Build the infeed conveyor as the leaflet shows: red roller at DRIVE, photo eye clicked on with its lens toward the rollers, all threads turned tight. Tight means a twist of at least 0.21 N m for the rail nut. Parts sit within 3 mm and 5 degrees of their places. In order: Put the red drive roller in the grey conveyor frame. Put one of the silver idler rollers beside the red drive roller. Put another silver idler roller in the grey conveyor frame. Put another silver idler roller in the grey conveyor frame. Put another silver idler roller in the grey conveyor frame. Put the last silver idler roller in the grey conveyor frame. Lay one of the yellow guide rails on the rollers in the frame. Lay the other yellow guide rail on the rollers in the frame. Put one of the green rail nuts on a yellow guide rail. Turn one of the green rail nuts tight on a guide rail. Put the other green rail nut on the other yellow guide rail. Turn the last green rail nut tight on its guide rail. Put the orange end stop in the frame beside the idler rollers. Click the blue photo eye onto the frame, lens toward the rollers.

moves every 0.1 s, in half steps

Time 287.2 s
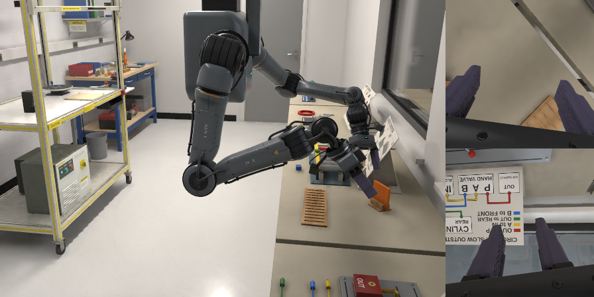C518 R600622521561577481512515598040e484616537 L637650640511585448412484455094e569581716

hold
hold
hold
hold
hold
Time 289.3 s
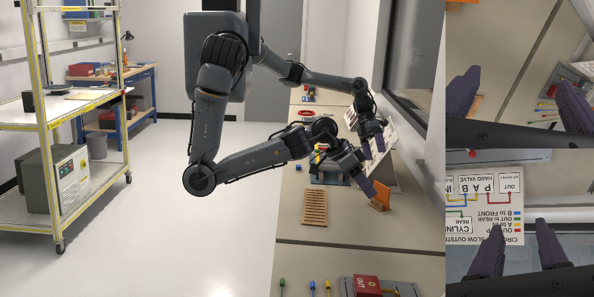C518 R600622521561577481512515598040e484616537 L650641656513580442524440423094e573571721

L522476532485438541500e505480510
L523474534485440541500e505480510
L523476534485442541500e503478510
L522476532483442541500e505480510
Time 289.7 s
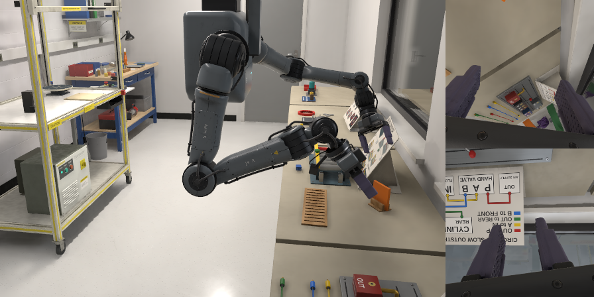C518 R600622521561577481512515598040e484616537 L654636663515578439566446448094e574567723

L520474533483444539500e503482510
L518474533485448537500e505484508
L518476531485452537500e502482506
L516476529485454535500e503482508
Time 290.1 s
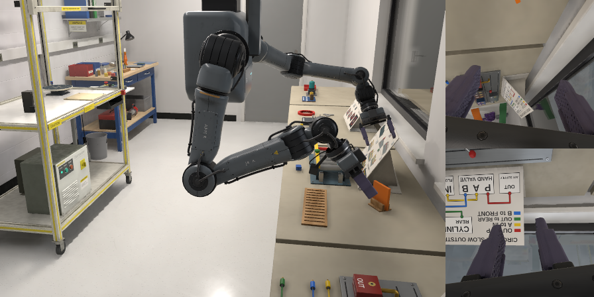C518 R600622521561577481512515598040e484616537 L659630670518574436595469491094e574563725

L514476527486458531500e499486508
L514478523486464527500e498486506
L512482521488468525500e500490504
L509484519490472521500e500492506
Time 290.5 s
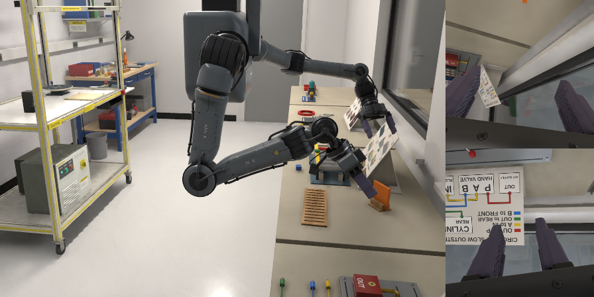C518 R600622521561577481512515598040e484616537 L662626676521572434597490520094e574560726

L507486516491478517500e500492504
L505490512493484513500e500494502
L504494506495488508500e500496504
L502498504498494504500
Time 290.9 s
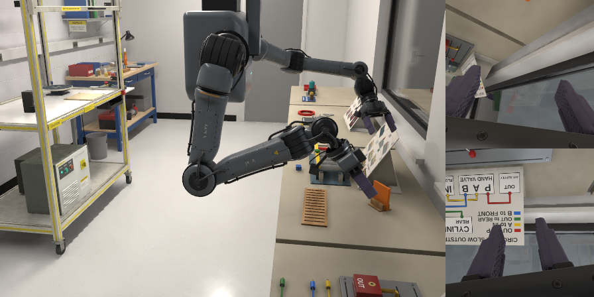C518 R600622521561577481512515598040e484616537 L663624678523571433595500532094e574559727

hold
hold
hold
hold
R500506500e500506500 L500506500e502508498
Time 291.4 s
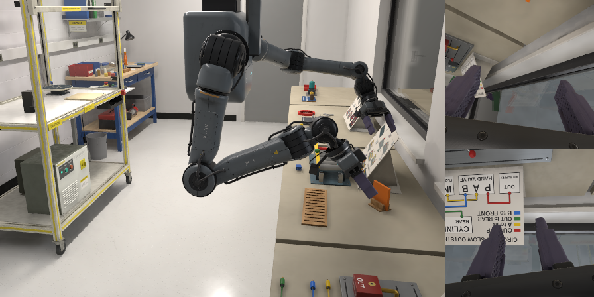C518 R600622521561577481512515598040e484616537 L663624678523571433595499531094e574558727

R500518500e500518500 L500518500e502520498
R500530500e500530500 L500530498e502530500
R500540500e498538500 L500540500e500538500
R500548500e496540496 L500546500e502544498
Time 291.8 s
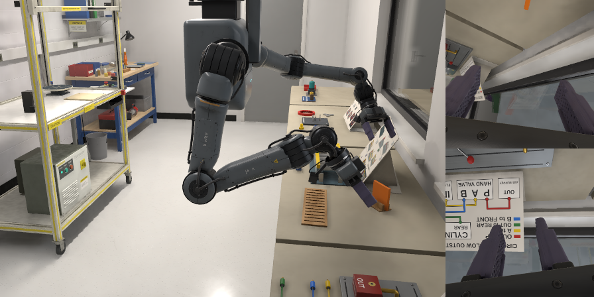C518 R600630521561577481512515598040e483622537 L663631678523571433595499531094e574565727

R500550500e496540494 L498550500e502544498
R500546500e496540494 L500548500e500542498
R500542500e498540498 L500544502e500542500
R500538500e500540502 L500538500e500540500
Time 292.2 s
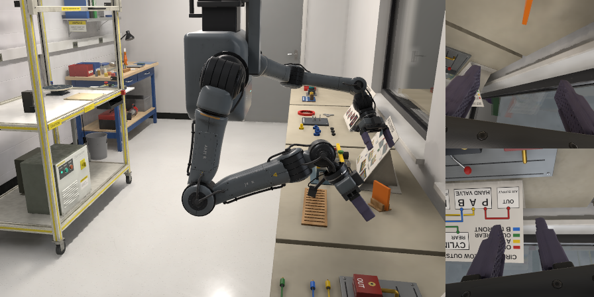C518 R600640521561577481512515598040e483631536 L663641678522571433595500531094e574574727

R500538500e500540500 L500538500e500538500
R500540500e500540498 L500540500e500540500
R500540500e500542500 L500538500e500540500
R500538500e502542502 L500538500e500540500
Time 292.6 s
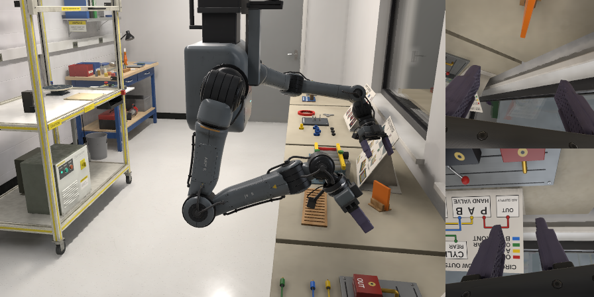C518 R600649521561577481512515598040e483640536 L663650678522571433595500531094e574583727

R500538500e500542502 L500540502e500540500
R500540500e500540500 L500540500e500540500
R500542500e500540498 L500542500e500540500
R500542500e500540498 L500540500e500540500
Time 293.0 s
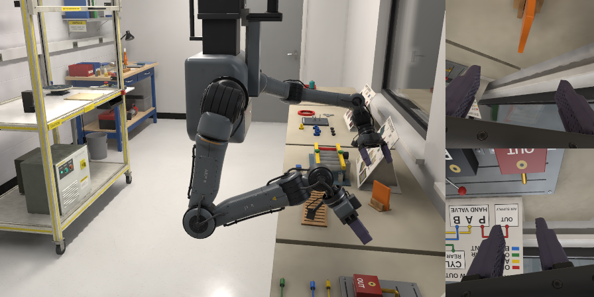C518 R600658521561577481512515598040e483649536 L663659678523571433595500531094e574592727

R500540500e500540500 L500540500e500540500
R500538500e500540502 L500538500e500540500
R500536500e502540504 L500536500e500538500
R500530500e504542506 L500530500e500536502
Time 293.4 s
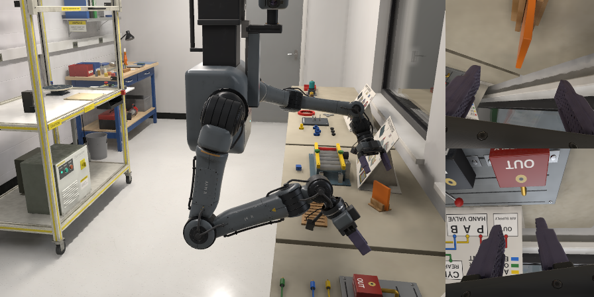C518 R600666521561577481512515598040e483657536 L663667678522571433595500531094e574601727

R500518500e506534506 L500520500e500526504
R500508502e504516504
hold
hold
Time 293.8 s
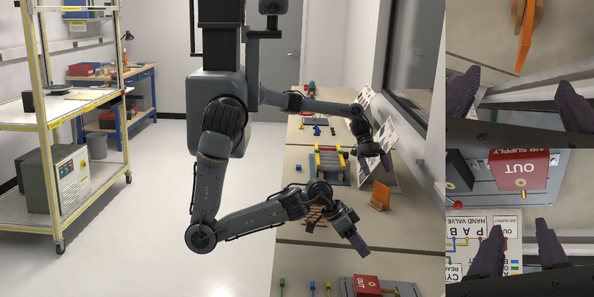C518 R600667521561577481512515598040e484662537 L663669678523571433595499531094e574604727

hold
hold
E501500
E510501
E528502
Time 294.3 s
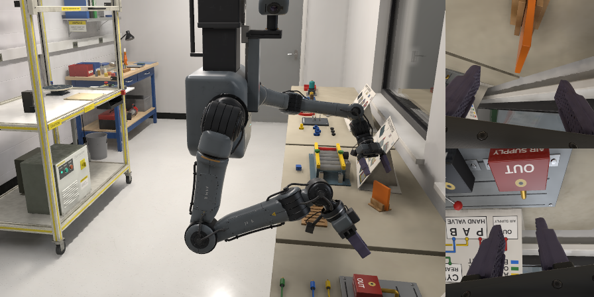C518 R600668521561577481512515598040e484662537 L663669678523571433595499531094e574604727

E551504
E577505
E601507
E623508
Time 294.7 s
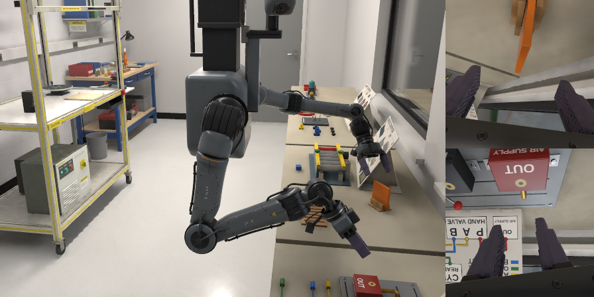C518 R600668521561577481512515598040e484662537 L663669678523571433595499531094e574604727

E641509
E656510
E667511
E675512
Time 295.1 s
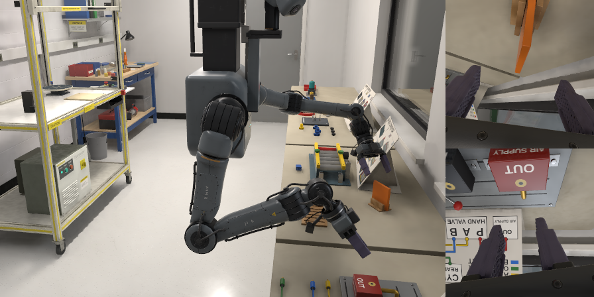C518 R600668521561577481512515598040e484662537 L663669678523571433595499531094e574604727

E677512
E675512
E668511
E657511
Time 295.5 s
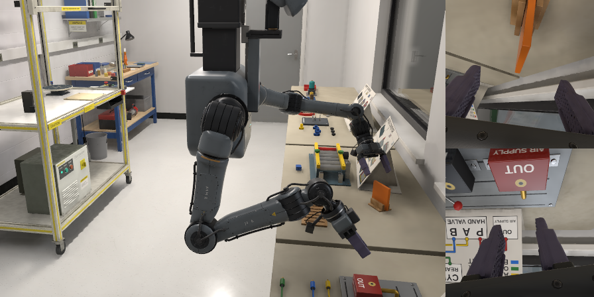C518 R600668521561577481512515598040e484662537 L663669678523571433595499531094e574604727

E642510
E624508
E602507
E578505
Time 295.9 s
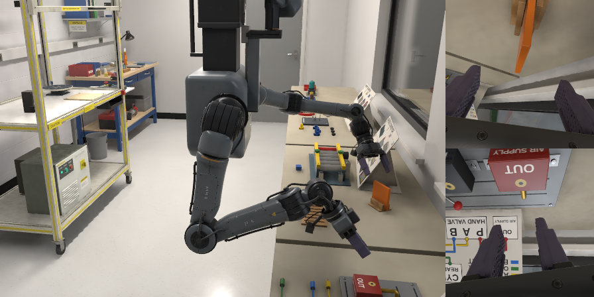C518 R600668521561577481512515598040e484662537 L663669678523571433595499531094e574604727

E551503
hold
hold
hold
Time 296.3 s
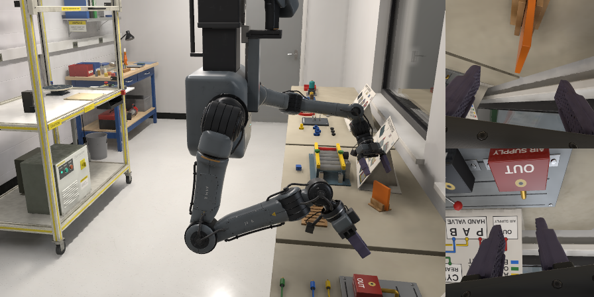C518 R600668521561577481512515598040e484662537 L663669678523571433595499531094e574604727

hold
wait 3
L500500500499500501460
L500500500499498501460
L500500500500498500460
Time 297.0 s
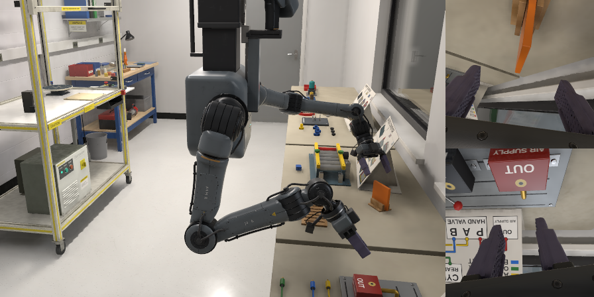C518 R600668521561577481512515598040e484662537 L663669678523570433595500532094e574604727

L499500501500500500500
hold
L500500500500500500460
L500500500500500500470
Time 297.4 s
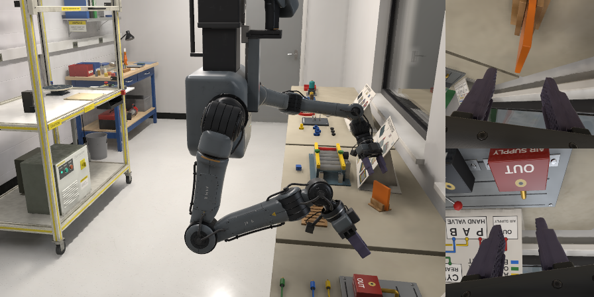C518 R600668521561577481512515598040e484662537 L663669678523570433595500532050e574604727

hold
hold
hold
L503514489
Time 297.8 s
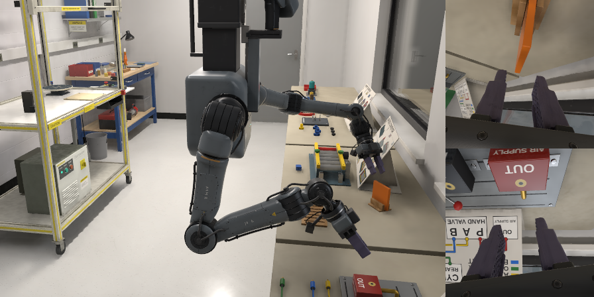C518 R600668522561577481512515598040e484662537 L663669678523570433595500532034e574604727

L508526479
L509534471
L511536471
R500500500 L508532476
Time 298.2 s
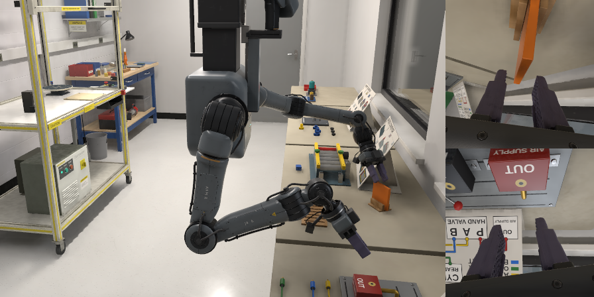C518 R600668521561577481512515598040e484662537 L665677672522570433595500532034e577607723

L507524481
L505518485
L503514489
L503508494
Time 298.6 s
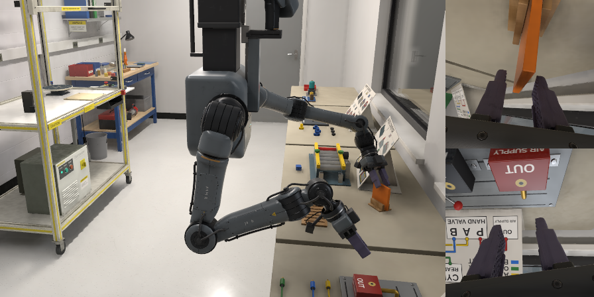C518 R600668521561577481512515598040e484662537 L666681669523570433595500532034e578610720

hold
L500500500
L500500500500502500466
hold
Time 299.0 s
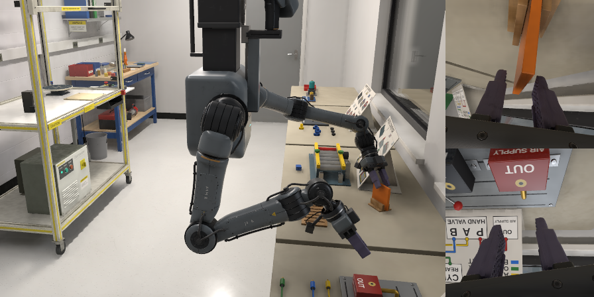C518 R600668521561577481512515598040e484662537 L666681669522570433595500531034e579610719

hold
hold
hold
hold
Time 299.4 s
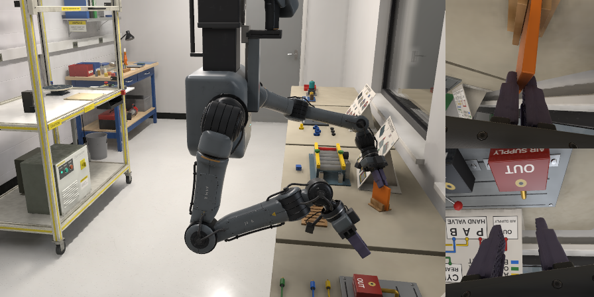C518 R600668521561577481512515598040e484662537 L666681669522570433595500531010e579609719

hold
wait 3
L500478500
L499456501500498500500
L498438507500494500500
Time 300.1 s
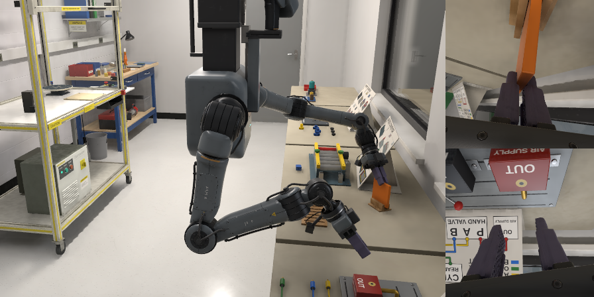C518 R600668521561577481512515598040e484662537 L666676669522571433595500532010e578608721

L495436515500488500500
L485446535500478500500
L474460558500470500500
L463478576499464501500
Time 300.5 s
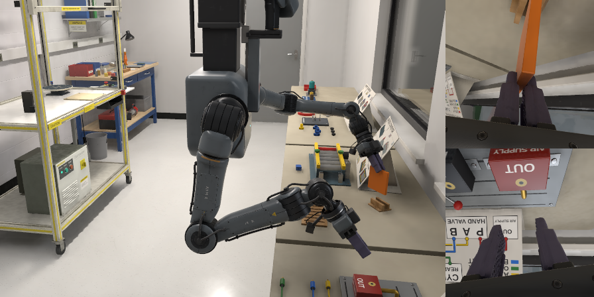C518 R600668521561577481512515598040e484662538 L663665676533571438589500546010e567605733

L460492584499464501500
L459498586499464499500
L459500586499464499500
L457500587500464500500
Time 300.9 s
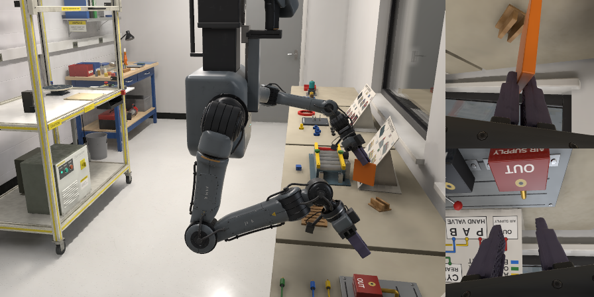C518 R600668521561577481512515598040e484662538 L655664693547571447574500567010e548597746

L457498587500464500500
L456498588500462500500
L456500588500464500500
L456500588500464500500
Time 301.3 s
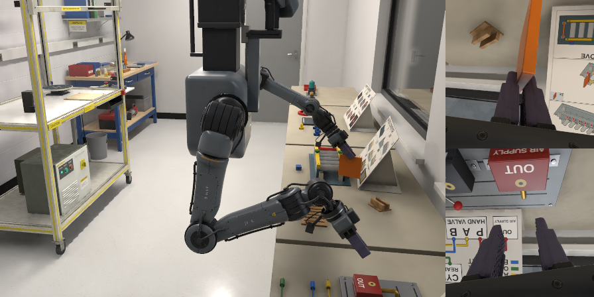C518 R600668521561577481512515598040e484662538 L643664714561571465550500587010e536577752

L456498588500464500500e469430501
L456498588501464499500e472442499
L459500583501466499500
L467510565500474500500
